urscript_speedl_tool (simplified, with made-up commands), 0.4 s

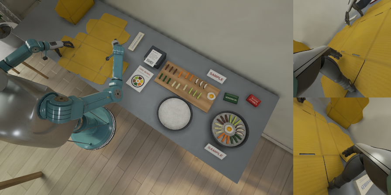R -268 1047 658, -4 99 14, -29 -14 95, 96, tips 14 -11 123, 21 106 124, 4 106 125. L -659 1047 662, 12 99 9, -79 15 -59, 96, tips 13 12 123, 21 -106 124, 4 -106 125. Base. Camera 1066, -4 96 26, 100 5 0

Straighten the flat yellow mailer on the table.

right: speedl(in_tool([-0.003, 0.068, 0.000, 0.00, -0.01, -0.01]), a=5)
right: rq_move(0)
right: set_thumb([0.003, 0.001, -0.002])
right: set_index([0.000, 0.000, 0.000])
right: set_middle([0.000, 0.000, 0.000])
left: speedl(in_tool([0.036, 0.048, -0.019, 0.00, 0.00, 0.00]), a=5)
left: rq_move(0)
left: set_thumb([0.005, -0.003, 0.000])
left: set_index([0.000, 0.000, 0.000])
left: set_middle([0.000, 0.000, 0.000])
set_base([0.000, 0.000, 0.000])
